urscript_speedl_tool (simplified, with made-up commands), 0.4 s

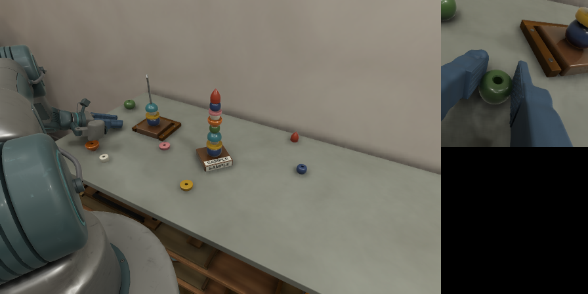R -395 551 872, 71 39 58, 63 0 -77, 31. Base. Camera 1352, 2 60 80, 100 -4 0

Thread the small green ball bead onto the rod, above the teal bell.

speedl(in_tool([0.131, 0.046, -0.032, -0.01, 0.00, 0.02]), a=5)
rq_move(255)
set_base([0.000, 0.000, 0.000])
